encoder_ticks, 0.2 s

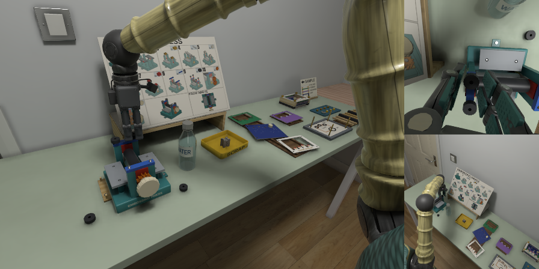R joints 157 3 0 93 -4 -64 142, 752 -256 151, 0 0 -100, -61 79 0, 32. Torso joints 396. Base. Camera 395 201 458, 25 -83 -49, -95 -31 5
3837,2087,2045,3109,2008,1320,3666,32,396,0,0,2048

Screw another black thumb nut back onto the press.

3835,2160,2119,3109,1902,1310,3415,32,396,0,0,2048
